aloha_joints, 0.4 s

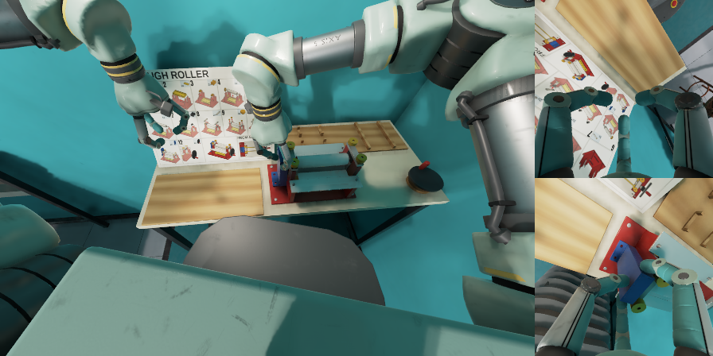R joints 111 0 -104 98 -104 99 -43, 423 49 138, 6 -14 -99, 26 -95 16, 33, tips 0 1 142, 34 15 146, -33 15 146. L joints 134 62 -122 120 -103 105 -159, 391 328 198, 0 -1 -100, -100 -5 0, 35, tips 0 26 133, 22 -13 132, -22 -13 133. Torso joints 311. Base. Camera 96 15 514, 56 10 -83, 18 -98 0
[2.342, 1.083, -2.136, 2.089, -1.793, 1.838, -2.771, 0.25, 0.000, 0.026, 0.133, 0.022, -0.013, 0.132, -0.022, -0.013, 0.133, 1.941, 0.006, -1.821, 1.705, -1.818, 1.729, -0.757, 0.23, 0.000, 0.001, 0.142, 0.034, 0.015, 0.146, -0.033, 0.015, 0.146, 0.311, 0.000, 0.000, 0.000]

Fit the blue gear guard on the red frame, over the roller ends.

[2.342, 1.083, -2.137, 2.089, -1.793, 1.838, -2.772, 0.25, 0.000, 0.026, 0.133, 0.022, -0.013, 0.132, -0.022, -0.013, 0.133, 1.941, 0.005, -1.823, 1.702, -1.817, 1.728, -0.760, 0.13, 0.000, 0.002, 0.141, 0.019, 0.013, 0.142, -0.019, 0.012, 0.143, 0.311, 0.000, 0.000, 0.000]
